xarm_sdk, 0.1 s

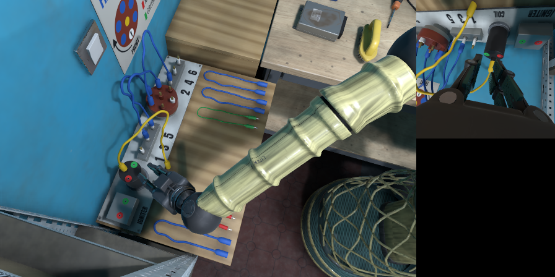R 992 60 188, 66 -40 -64, 51 86 -1, 26. Camera 827 220 953, 4 -36 -93, -99 -15 2
arm.set_servo_cartesian([991.7, 60.0, 188.4, -179.1, 50.4, 150.2])
arm.set_gripper_position(195)

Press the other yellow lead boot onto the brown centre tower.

arm.set_servo_cartesian([950.5, 50.7, 185.1, -179.8, 42.0, 149.8])
